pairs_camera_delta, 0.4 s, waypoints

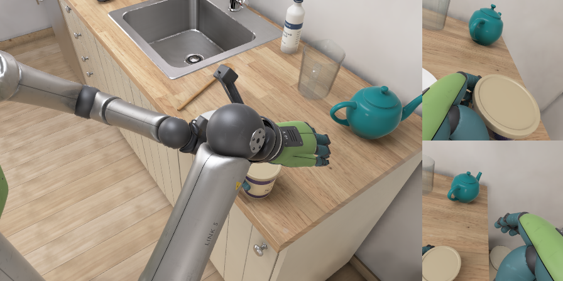R 128 24 634, 1 38 92, 96 -26 10, 96, tips 15 -19 119, 21 111 121, 4 111 122, -13 113 118, -28 108 100. L 113 80 829, 60 80 -1, -71 52 -47, 76, tips 15 -1 124, 21 -93 125, 4 -90 125, -12 -89 122, -28 -91 108. Camera 1630, 0 -67 -74

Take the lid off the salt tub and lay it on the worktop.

R: position x=-3 y=-38 z=+54 rotation rx=-12.4 ry=-2.3 rz=-2.5 thumb thumb_x=+0 thumb_y=+0 thumb_z=+1 index index_x=+0 index_y=+1 index_z=+0 middle middle_x=+0 middle_y=+1 middle_z=+0 ring ring_x=+0 ring_y=+0 ring_z=+0 little little_x=-1 little_y=+2 little_z=-2 | L: position x=-1 y=-19 z=-4 rotation rx=+0.9 ry=+3.5 rz=+4.6 grip=-19 thumb thumb_x=+1 thumb_y=-22 thumb_z=+0 index index_x=+0 index_y=+11 index_z=+1 middle middle_x=+0 middle_y=+4 middle_z=+0 ring ring_x=+0 ring_y=+3 ring_z=+0 little little_x=+0 little_y=+3 little_z=+0
